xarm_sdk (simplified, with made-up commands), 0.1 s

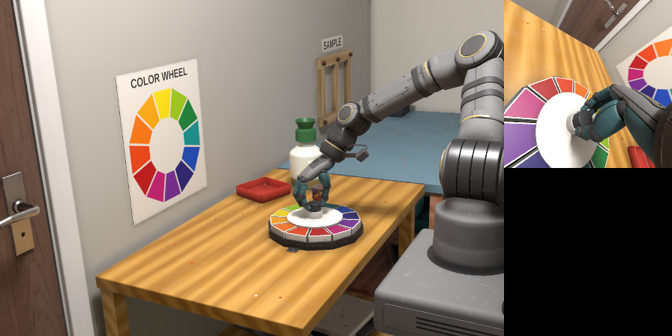R 438 -158 67, -1 0 -100, 75 66 -1, 24, tips 8 18 104, 19 54 105, 3 56 105. Base. Camera -119 1016 552, 50 -82 -29, -86 -51 -6
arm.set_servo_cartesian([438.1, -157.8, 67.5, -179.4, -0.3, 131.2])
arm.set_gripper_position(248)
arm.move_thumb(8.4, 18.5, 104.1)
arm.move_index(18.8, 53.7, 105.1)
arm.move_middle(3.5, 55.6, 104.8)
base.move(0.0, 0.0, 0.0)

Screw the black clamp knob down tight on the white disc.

arm.set_servo_cartesian([439.0, -159.3, 67.4, -179.5, -0.3, 94.2])
arm.set_gripper_position(84)
arm.move_thumb(17.4, 43.5, 96.1)
arm.move_index(16.8, 40.7, 100.1)
arm.move_middle(3.5, 48.6, 102.9)
